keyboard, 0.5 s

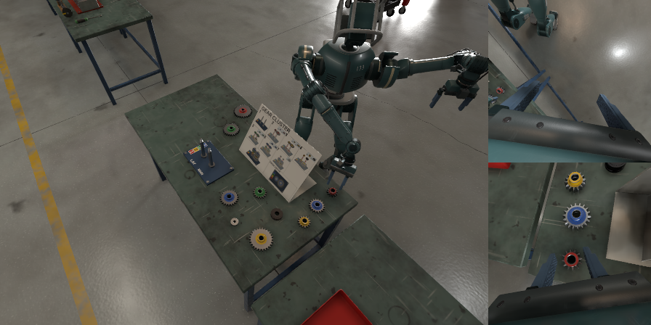R 427 1132 717, -26 86 -43, -86 -1 51, 50. L 887 834 936, 0 100 1, 99 1 -15, 110. Base. Camera 1213, -1 80 60, 100 1 0

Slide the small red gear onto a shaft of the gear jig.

R> d4 f24 w2
